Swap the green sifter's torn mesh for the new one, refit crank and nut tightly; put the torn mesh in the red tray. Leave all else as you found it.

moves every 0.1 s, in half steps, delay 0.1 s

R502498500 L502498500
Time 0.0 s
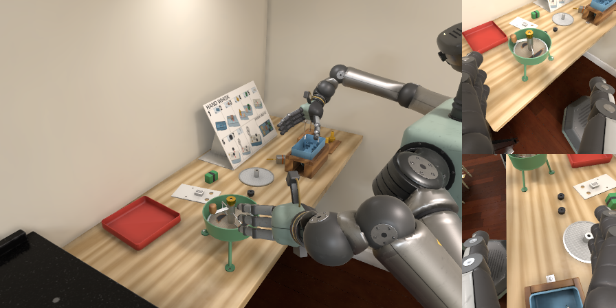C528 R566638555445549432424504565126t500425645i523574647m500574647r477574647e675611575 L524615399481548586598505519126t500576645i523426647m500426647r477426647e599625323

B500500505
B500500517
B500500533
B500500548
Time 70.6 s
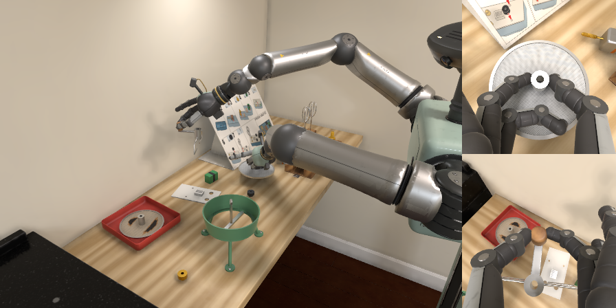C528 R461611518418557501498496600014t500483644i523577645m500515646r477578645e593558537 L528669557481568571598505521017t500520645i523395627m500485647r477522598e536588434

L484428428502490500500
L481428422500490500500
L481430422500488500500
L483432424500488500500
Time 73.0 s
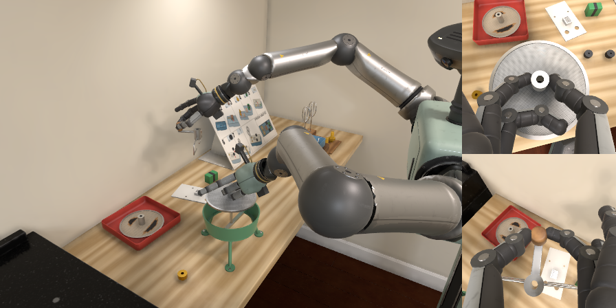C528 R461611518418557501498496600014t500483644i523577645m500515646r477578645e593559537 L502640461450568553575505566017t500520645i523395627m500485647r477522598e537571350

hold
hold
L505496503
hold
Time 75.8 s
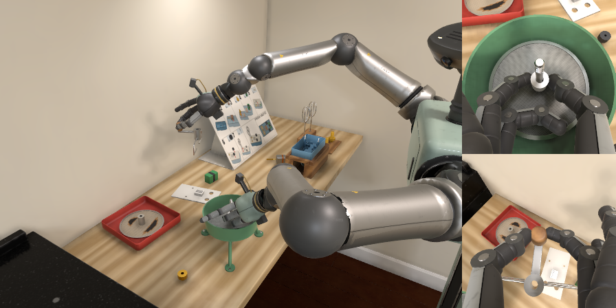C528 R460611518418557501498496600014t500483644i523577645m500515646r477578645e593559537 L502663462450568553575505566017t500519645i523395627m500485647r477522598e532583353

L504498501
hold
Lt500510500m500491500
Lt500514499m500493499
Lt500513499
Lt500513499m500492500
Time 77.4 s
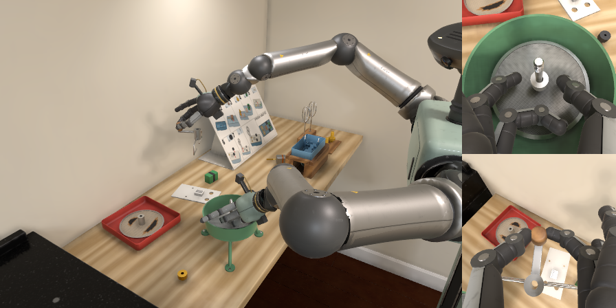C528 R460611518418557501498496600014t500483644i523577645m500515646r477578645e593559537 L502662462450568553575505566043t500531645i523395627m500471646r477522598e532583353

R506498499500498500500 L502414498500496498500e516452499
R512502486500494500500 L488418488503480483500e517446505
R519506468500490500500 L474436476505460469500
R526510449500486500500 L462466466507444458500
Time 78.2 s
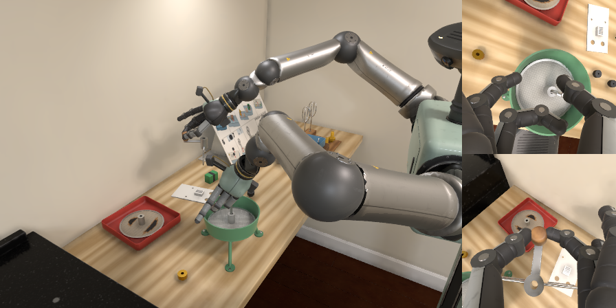C528 R468615501419557487481495598014t500483644i523577645m500515646r477578645e595557540 L490645450459586530521476595043t500531645i523395627m500471646r477522598e534570358

R542518420500476500500 L455546459506424461500
R542518420500476500500 L455548459504424463500
R541516418500476500500 L454550457502422463500
R539518419500476498500 L454548457500422465500
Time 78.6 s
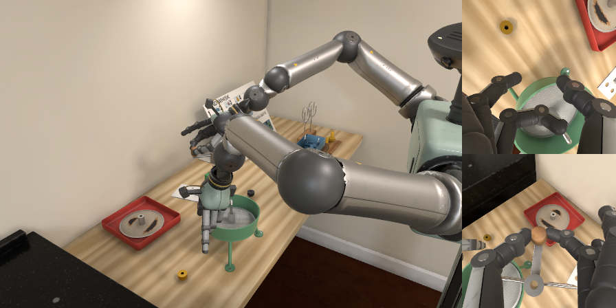C528 R476619485422557475466495594014t500483644i523577645m500515646r477578645e596557540 L481654442472595515465475590043t500531645i523395627m500471646r477522598e531572364

R539518419500476498500e490502487 L455546459499424468500e476528565
R542518420498476500500e488504486 L460544464495430472500e481516572
R539518427498478500500 L467534469494440479500e485518571
R531528442500482500500 L476522478495456485500e490522552
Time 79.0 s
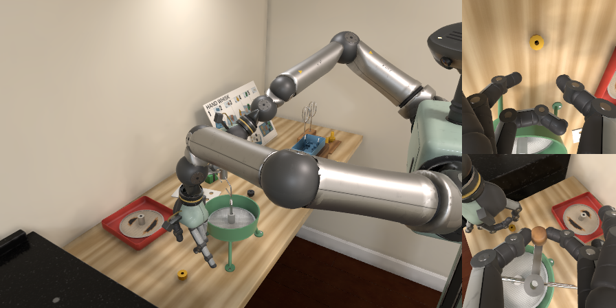C528 R483624466428557461450496586014t500483644i523577645m500515646r477578645e594557537 L471665433492600504418491556043t500531645i523395627m500471646r477522598e526577377

R524538460500488500500 L485514484498472490500
R513536480500494500500 L495506493499488496500
R507528495
R504512501
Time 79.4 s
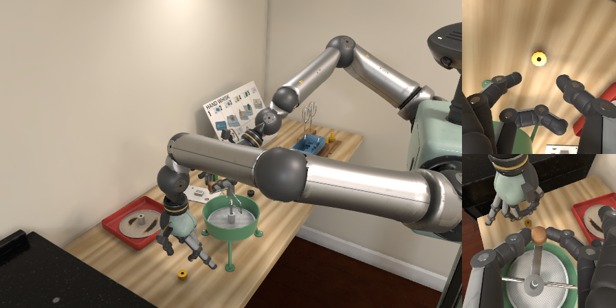C528 R488631456432558455442496581014t500483644i523577645m500515646r477578645e591561536 L467669429500600501406500535043t500531645i523395627m500471646r477522598e525581384

hold
R502498502
L502498500
hold
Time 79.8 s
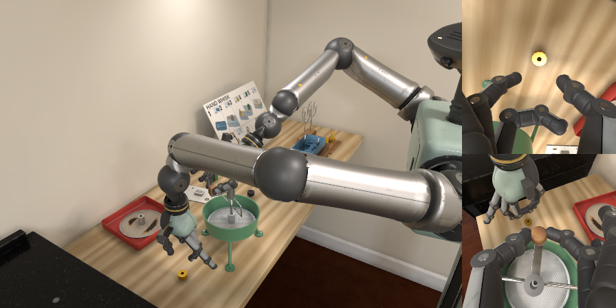C528 R488633457432557454442496581014t500483644i523577645m500515646r477578645e590562536 L467669429500600501407500536043t500531645i523395627m500471646r477522598e525581384

hold
R504500501 Lt500497500i500502502m500502500r500469542
R504504501 Lt500494499i500503503m500509498r500407549
R504508501 Lt500499500i500502502m500501500r500377523
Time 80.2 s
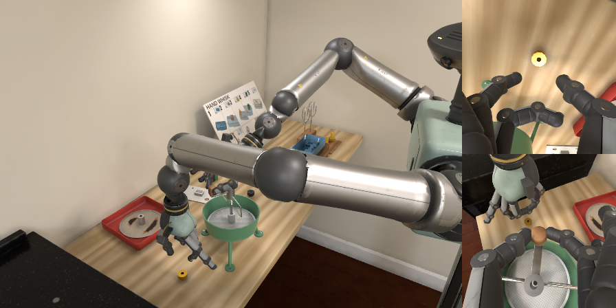C528 R488634457432558454442496581014t500483644i523577645m500515646r477578645e590562536 L467669429500600501407500536039t500529645i523396628m500473646r477499636e525581384

R502510502 Lt500497500m500504500r500399493
R502510500 Lt500501500m500498501r500450479
R502508500 Lt500500501r500485489
R504508501 Lr500494495
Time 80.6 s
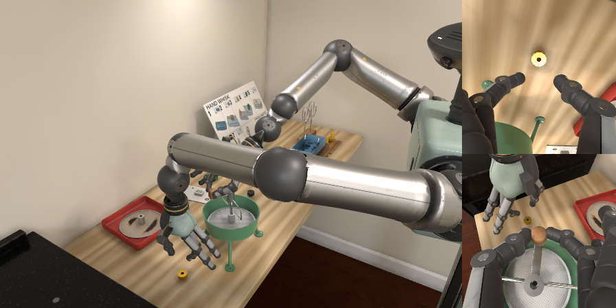C528 R488636457432558454442496581014t500483644i523577645m500515646r477578645e589563536 L467669429500600501407500536036t500528644i523397629m500475646r477402633e525581384

R504508501
R504508501 Lr500499499
R502508502
R502508502
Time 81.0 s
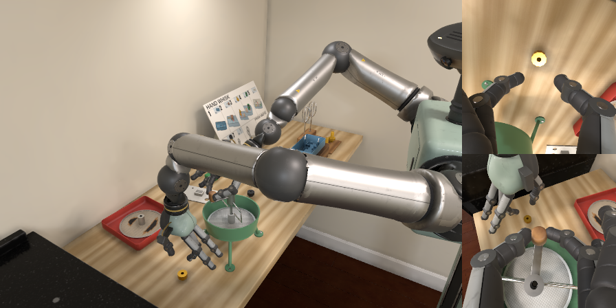C528 R488638457432558454442496581014t500483644i523577645m500515646r477578645e589565536 L467669429500600501407500536037t500528645i523397629m500474646r477398629e525581384

R504508499
R504508499
R504510501
R502510502
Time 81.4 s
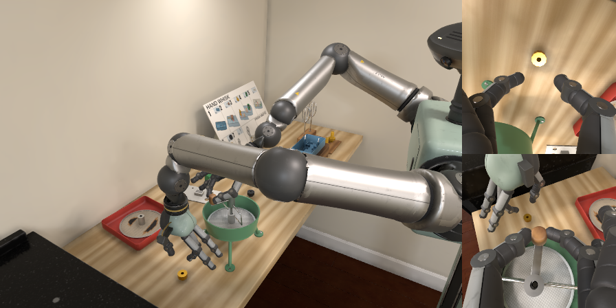C528 R488641456432558454442496581014t500483644i523577645m500515646r477578645e588566536 L467669429500600501407500536037t500528645i523397629m500474646r477398629e525581384

R502508502
R502508502
R504508501
R504508501
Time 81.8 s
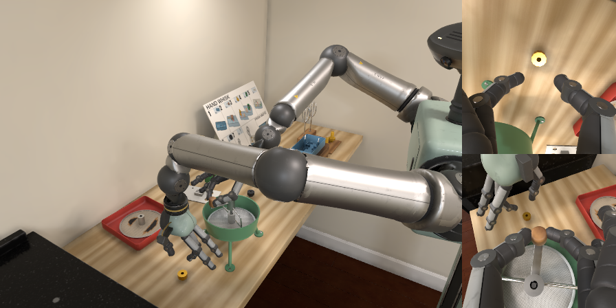C528 R488643457432558454442496581014t500483644i523577645m500515646r477578645e587567536 L467669429500600501407500536037t500528645i523397629m500474646r477398629e525581384

R502508502
R502508502
R502508502
R504510499
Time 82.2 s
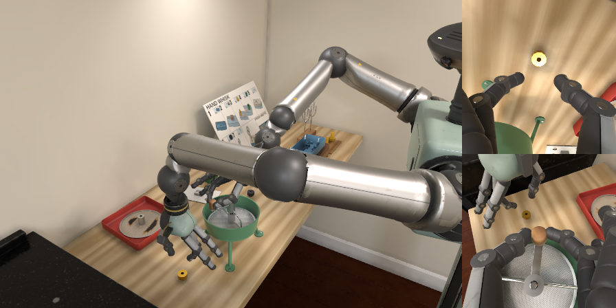C528 R488646457432558454442496581014t500483644i523577645m500515646r477578645e586569536 L467669429500600501407500536037t500528645i523397629m500474646r477398629e525581384

R504510499
R502508502
R502508502
R502508502
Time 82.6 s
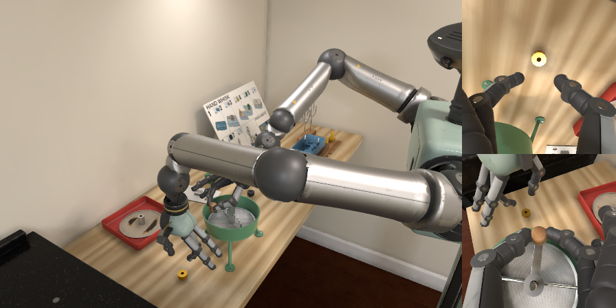C528 R488648457432558454442496581014t500483644i523577645m500515646r477578645e586570536 L467669429500600501407500536037t500528645i523397629m500474646r477398629e525581384

R504508501
R504508501
R504496501
hold
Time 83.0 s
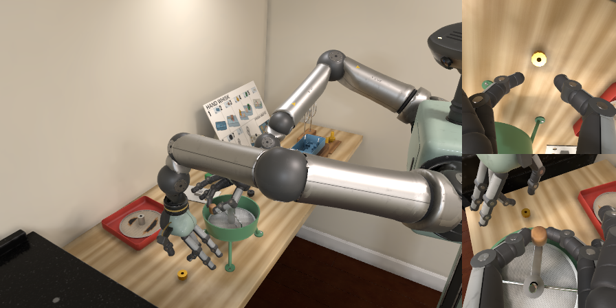C528 R488649456432557454442495581014t500483644i523577645m500515646r477578645e585571536 L467669429500600501407500536037t500528645i523397629m500474646r477398629e525581384

hold
hold
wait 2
Rt500517493m500471485 L504520499
Rt500506498m500489496 L504544499498502500500
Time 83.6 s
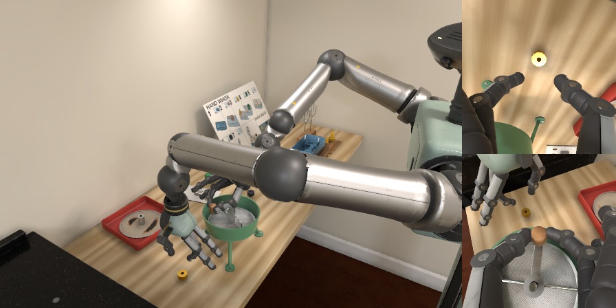C528 R488649456432558454442496581014t500483644i523577645m500515646r477578645e585571536 L467669429500600501407500536037t500528645i523397629m500474646r477398629e525581384

R502500502t500499500m500500501 L504562499
Rm500501500 L502564502500502500500
Rt500499500 L504554501
Rm500500499 L504536501
